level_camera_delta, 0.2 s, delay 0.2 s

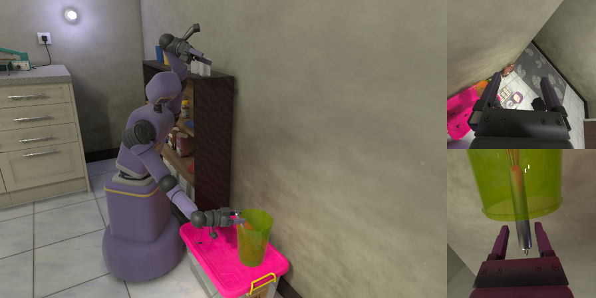R 89 718 995, 94 13 30, -30 0 95, 44. L -67 104 1102, 83 27 -48, -34 -42 -84, 68. Camera 1219, 1 39 92, 100 -3 0

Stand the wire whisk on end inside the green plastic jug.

R484495496499500500501 L498499501499500500500
